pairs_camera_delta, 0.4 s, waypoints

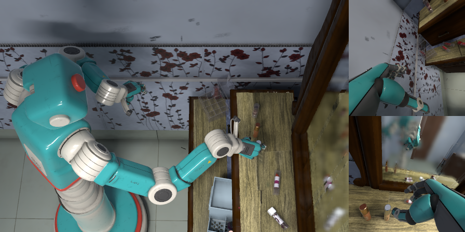R 236 75 1608, 32 -17 93, 88 42 -23, 21, tips 10 9 82, 10 52 82, 4 29 49, -7 26 44, -14 26 39. L -121 -53 1732, 3 41 91, -72 64 -26, 63, tips 10 8 81, 14 -69 82, 3 -70 83, -8 -70 80, -19 -69 68. Camera 2423, -4 -41 -91

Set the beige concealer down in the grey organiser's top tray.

R: position x=+4 y=+14 z=+40 grip=+1 thumb thumb_x=+0 thumb_y=-1 thumb_z=+0 index index_x=+0 index_y=+0 index_z=+0 middle middle_x=+0 middle_y=+0 middle_z=-1 ring ring_x=+0 ring_y=+1 ring_z=+0 little little_x=-1 little_y=+0 little_z=+0 | L: position x=+2 y=+15 z=+32 rotation rx=+0.0 ry=+0.0 rz=+0.0
